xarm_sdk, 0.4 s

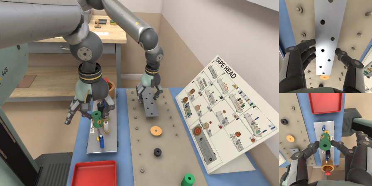R 409 -150 175, 0 0 -100, -100 1 0, 27, tips 0 -24 144, 23 85 142, 0 20 146, -23 85 142. L 632 82 43, -1 -1 -100, 100 0 -1, 51, tips 0 35 145, 23 -33 147, 0 -33 147, -23 -34 147. Base. Camera 476 -539 583, 14 77 -63, 99 -12 7
right.set_servo_cartesian([409.1, -150.2, 174.8, -179.7, 0.0, -90.4])
right.set_gripper_position(179)
right.move_thumb(0.0, -24.0, 144.3)
right.move_index(23.0, 84.7, 142.0)
right.move_middle(0.0, 20.3, 146.0)
right.move_ring(-23.0, 85.3, 141.8)
left.set_servo_cartesian([632.2, 81.6, 42.8, -179.4, 0.7, 89.8])
left.set_gripper_position(345)
left.move_thumb(0.0, 35.4, 145.0)
left.move_index(23.0, -33.5, 146.5)
left.move_middle(0.0, -33.4, 146.7)
left.move_ring(-23.0, -33.6, 146.6)
base.move(0.0, 0.0, 0.0)

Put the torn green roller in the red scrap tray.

right.set_servo_cartesian([425.7, -232.6, 113.0, -179.8, 0.0, -90.5])
right.set_gripper_position(79)
right.move_thumb(0.0, -14.8, 141.9)
right.move_index(23.0, 78.7, 144.4)
right.move_middle(0.0, 5.8, 141.1)
right.move_ring(-23.0, 79.9, 144.5)
left.set_servo_cartesian([632.9, 79.8, 43.1, -179.4, 0.6, 89.8])
left.set_gripper_position(244)
left.move_thumb(0.0, 22.1, 142.7)
left.move_index(23.0, -26.6, 145.5)
left.move_middle(0.0, -26.3, 144.9)
left.move_ring(-23.0, -26.7, 145.6)
base.move(-0.1, 0.1, 0.0)
